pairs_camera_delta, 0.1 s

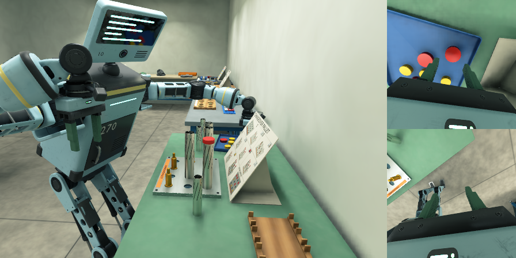R -279 33 647, -1 95 30, -40 27 -87, 65. L 303 55 1431, -2 95 30, -21 29 -93, 58. Base. Camera 542, 2 -96 -29

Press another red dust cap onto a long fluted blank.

R: position x=+0 y=+1 z=+0 rotation rx=+0.0 ry=+0.1 rz=+0.0 | L: position x=+0 y=+12 z=+3 rotation rx=+0.0 ry=+0.1 rz=-0.2 | base forward=+0 left=+0 turn_left=+0.0
